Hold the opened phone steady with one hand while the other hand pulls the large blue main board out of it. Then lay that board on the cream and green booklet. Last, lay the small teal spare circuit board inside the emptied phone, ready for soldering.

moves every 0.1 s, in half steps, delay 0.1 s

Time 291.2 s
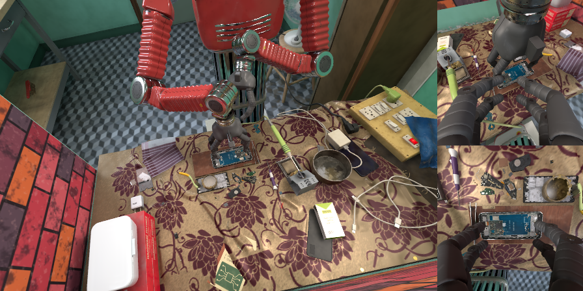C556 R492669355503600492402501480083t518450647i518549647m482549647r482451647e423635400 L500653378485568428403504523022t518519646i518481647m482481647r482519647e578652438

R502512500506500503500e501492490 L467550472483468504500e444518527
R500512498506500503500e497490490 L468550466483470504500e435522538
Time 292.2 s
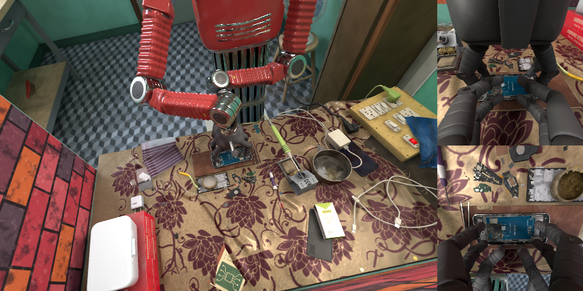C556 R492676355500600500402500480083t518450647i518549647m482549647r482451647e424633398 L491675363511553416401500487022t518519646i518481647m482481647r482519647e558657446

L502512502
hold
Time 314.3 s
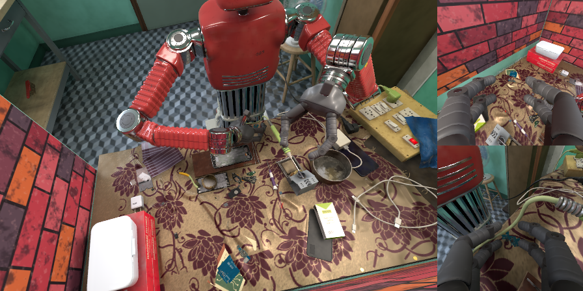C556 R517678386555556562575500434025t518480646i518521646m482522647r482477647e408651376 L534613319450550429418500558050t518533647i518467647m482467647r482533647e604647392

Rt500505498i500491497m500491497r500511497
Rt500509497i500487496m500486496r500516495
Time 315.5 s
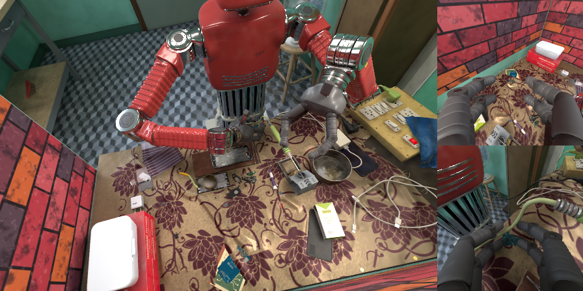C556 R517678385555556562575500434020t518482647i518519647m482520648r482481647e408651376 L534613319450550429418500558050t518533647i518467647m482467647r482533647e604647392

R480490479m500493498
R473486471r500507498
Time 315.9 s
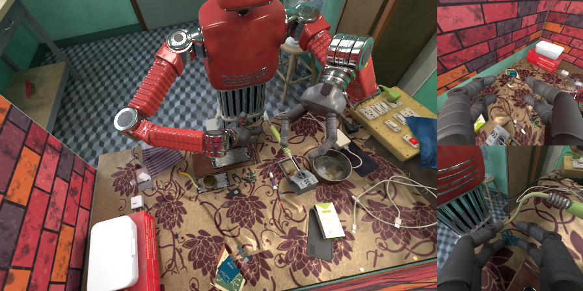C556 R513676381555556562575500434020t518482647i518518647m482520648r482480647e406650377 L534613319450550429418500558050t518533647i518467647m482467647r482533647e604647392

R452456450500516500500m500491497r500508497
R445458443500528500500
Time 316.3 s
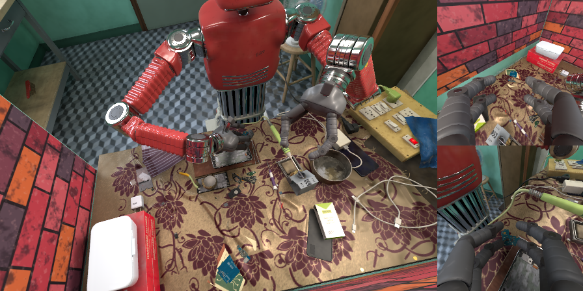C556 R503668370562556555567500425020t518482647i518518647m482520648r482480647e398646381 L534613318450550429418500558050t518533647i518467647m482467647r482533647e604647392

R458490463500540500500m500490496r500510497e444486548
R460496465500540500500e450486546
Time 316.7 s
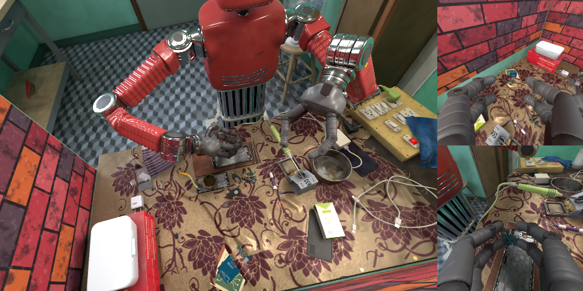C556 R495666360575556536543500410020t518482647i518518647m482520647r482480647e387642390 L534613319450550429418500558050t518533647i518467647m482467647r482533647e604647392

R474522479500526500500m500488496r500512496
R487524488500514500500
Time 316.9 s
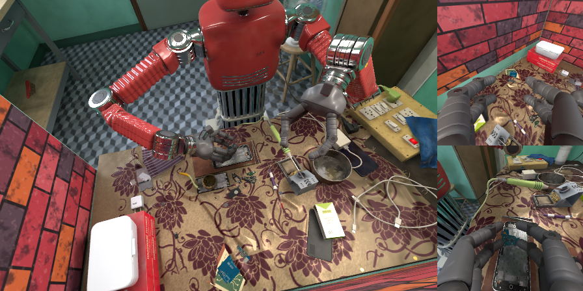C556 R491668356579556525531500405020t518482647i518518647m482520647r482480647e382641395 L534613318450550429418500558050t518533647i518467647m482467647r482533647e604647392

R496518498500506500500m500488495r500513495
Rm500487495
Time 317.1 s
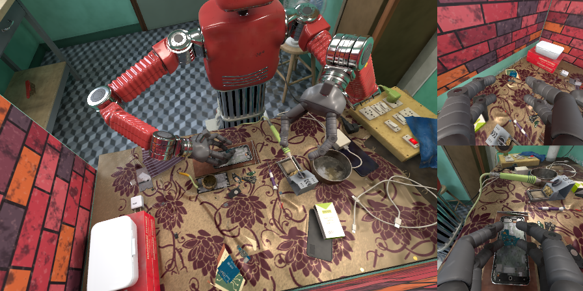C556 R489671355580556521525500403020t518482647i518518647m482520647r482480648e381641397 L534613319450550429418500558050t518533647i518467647m482467647r482533647e604647392

Rr500514495
hold
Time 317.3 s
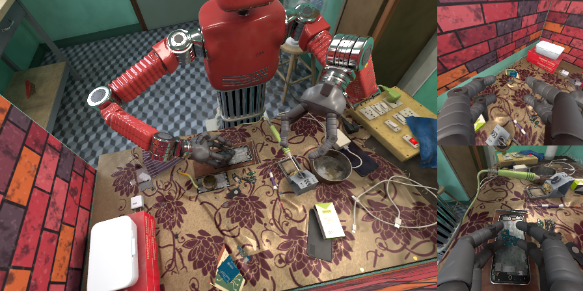C556 R489672355580556520524500403020t518482647i518518647m482520647r482480647e380642397 L534613318450550429418500558050t518533647i518467647m482467647r482533647e604647392

Rm500486495
R500504500r500515494
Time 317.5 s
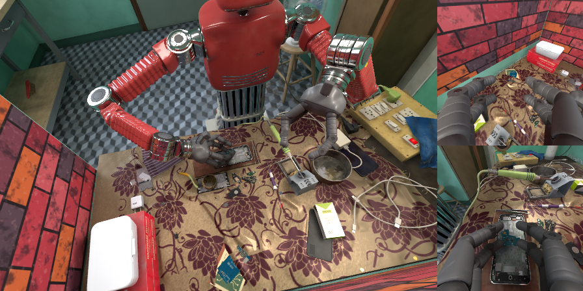C556 R489672355580556520524500403020t518482647i518518647m482520647r482480647e380642397 L534613318450550429418500558050t518533647i518467647m482467647r482533647e604647392

R500516498498502500500m500485495
R500518498r500516494
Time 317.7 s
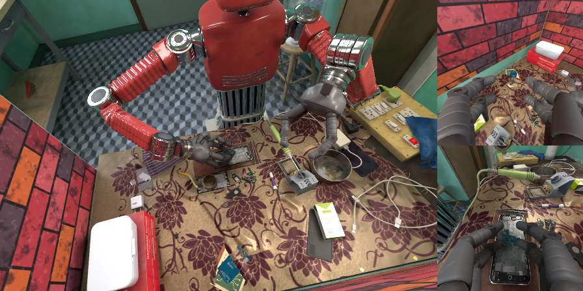C556 R489673354580556520524500403020t518482647i518518647m482520647r482480647e380642397 L534613319450550429418500558050t518533647i518467647m482467647r482533647e604647392

R500512502m500485494
R500504502t500496499i500504499m500488494r500512494
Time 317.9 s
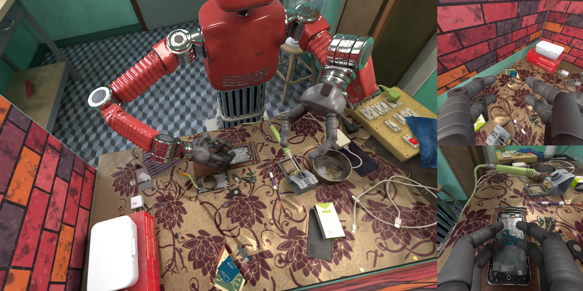C556 R489675354581556519523499403020t518482647i518518647m482520647r482480647e380643397 L534613318450550429418500558050t518533647i518467647m482467647r482533647e604647392

Rt500494500i500506500m500491495r500509495
Rt500495500i500505500m500491495r500508495
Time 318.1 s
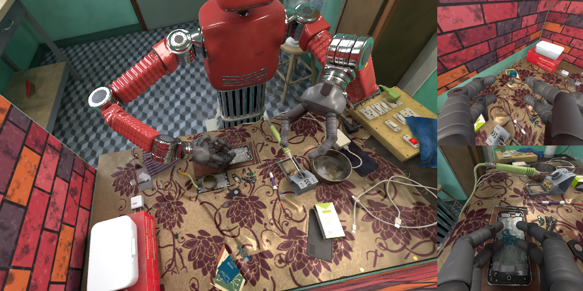C556 R489676354581556519523499403023t518480646i518519647m482520647r482480647e380643398 L534613319450550429418500558050t518533647i518467647m482467647r482533647e604647392

R500498502m500492496r500508495
R500498502r500508496
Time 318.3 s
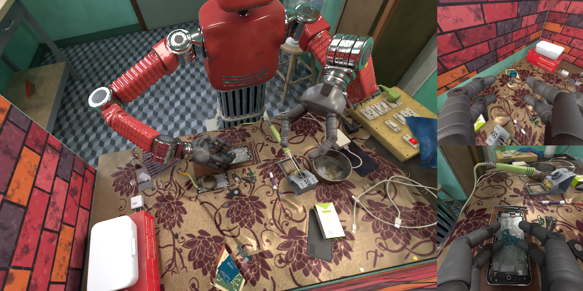C556 R489676354581556519523499403030t518477647i518523647m482520646r482480646e380643398 L534613318450550429418500558050t518533647i518467647m482467647r482533647e604647392

Rm500493497r500507497
hold
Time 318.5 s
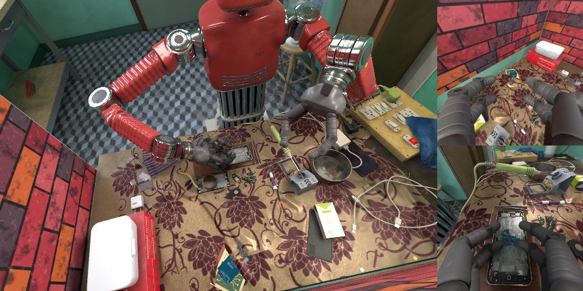C556 R489676354581556519523499403030t518477647i518523647m482521645r482480645e380643398 L534613318450550429418500558050t518533647i518467647m482467647r482533647e604647392

Rm500494498r500506498
hold
Rm500495499r500505499
Rr500504499
R500488502m500496500r500504500
R500478502i500501500m500497500r500503500
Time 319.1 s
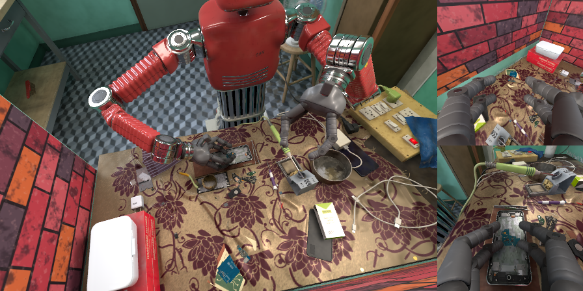C556 R489676354581556519523499403030t518477647i518523647m482521645r482480645e380643398 L534613318450550429418500558050t518533647i518467647m482467647r482533647e604647392

R500462502t500496500i500504500m500502500r500498500
R498452502500500502500t500493500i500508500m500507500r500493500
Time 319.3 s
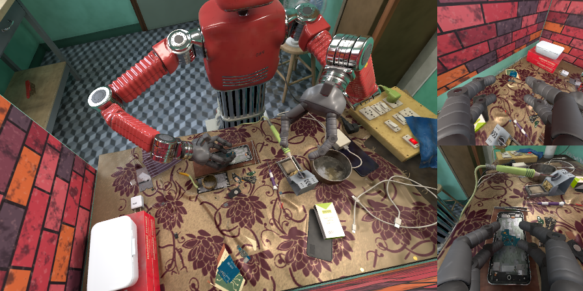C556 R489674354581556519523499403030t518477647i518523647m482520646r482480646e380642398 L534613318450550429418500558050t518533647i518467647m482467647r482533647e604647392

R494440499499500508500t500490500i500510500m500513500r500487501
R490432499496500514500t500489500i500511500m500515501r500484501
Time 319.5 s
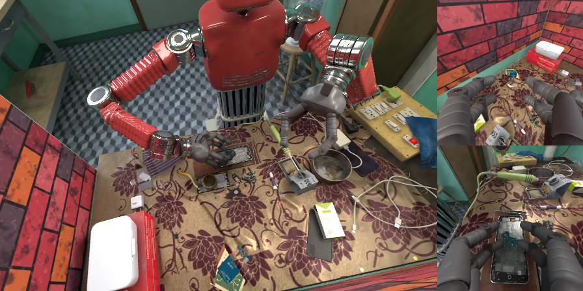C556 R489669354580556519523500403037t518473647i518526647m482522646r482478645e380641397 L534613318450550429418500558050t518533647i518467647m482467647r482533647e604647392

R488432499496500516500i500508500m500512501e506464487
R486438498496500518500e508464485
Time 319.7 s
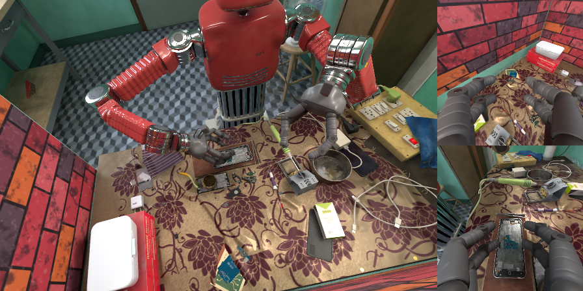C556 R488663354578560518523500403050t518466647i518533647m482531646r482469646e381638396 L534613318450550429418500558050t518533647i518467647m482467647r482533647e604647392

R486446498496500520500e510468485
R486456498496500518500
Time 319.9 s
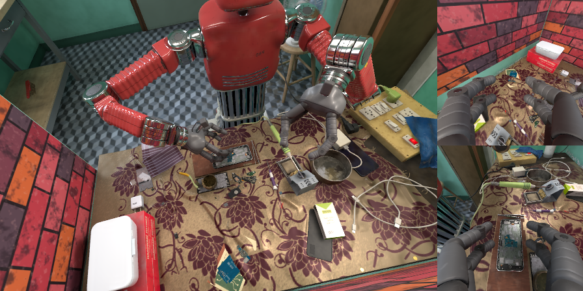C556 R487657354574565517523500403058t518463647i518537647m482537647r482463646e381634395 L534613319450550429418500558050t518533647i518467647m482467647r482533647e604647392

R490470499497500512500
hold
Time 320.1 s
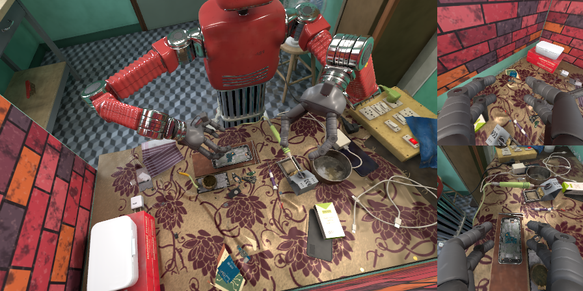C556 R485652353569570516523500403059t518462647i518537647m482538647r482462646e382631393 L534613319450550429418500558050t518533647i518467647m482467647r482533647e604647392

hold
hold
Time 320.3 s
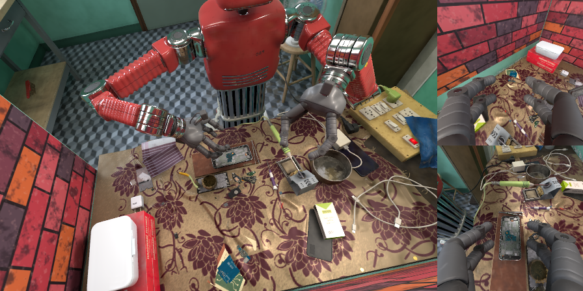C556 R484651353568572516523500403059t518462647i518537647m482538647r482462646e383631393 L534613318450550429418500558050t518533647i518467647m482467647r482533647e604647392

hold
hold
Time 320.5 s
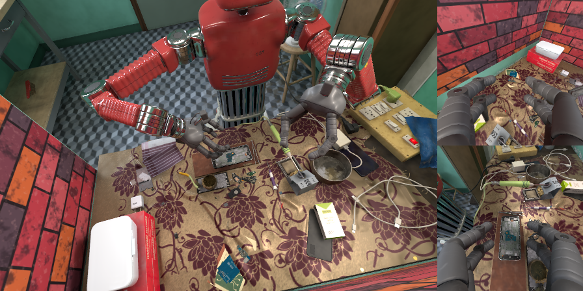C556 R484651353568572516523500403059t518462647i518537647m482538647r482462646e383631393 L534613319450550429418500558050t518533647i518467647m482467647r482533647e604647392

hold
hold
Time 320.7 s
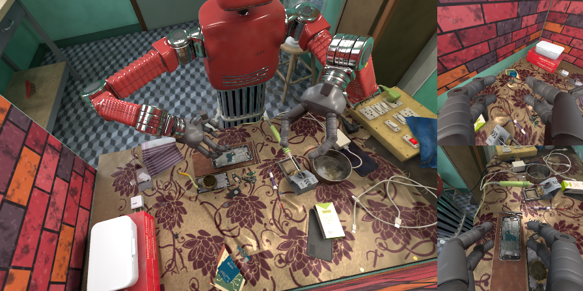C556 R484651353568572516523500403059t518462647i518537647m482538647r482462646e383631393 L534613318450550429418500558050t518533647i518467647m482467647r482533647e604647392

hold
hold
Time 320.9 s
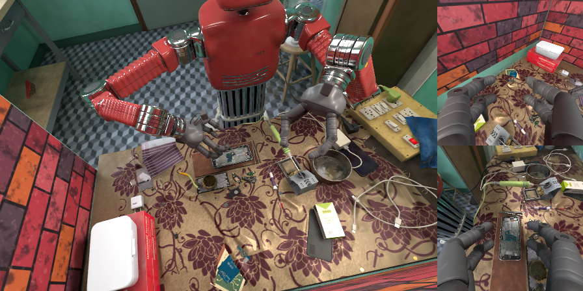C556 R484651353568572516523500403059t518462647i518537647m482538647r482462646e383631393 L534613318450550429418500558050t518533647i518467647m482467647r482533647e604647392

hold
hold
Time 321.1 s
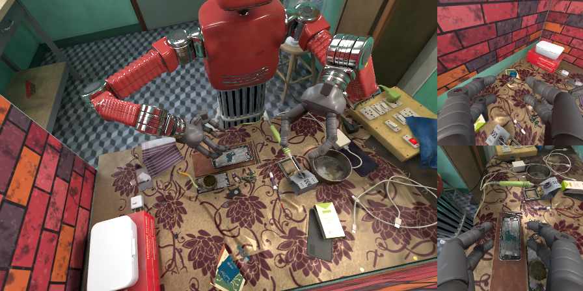C556 R484651353568572516523500403059t518462647i518537647m482538647r482462646e383631393 L534613318450550429418500558050t518533647i518467647m482467647r482533647e604647392

done
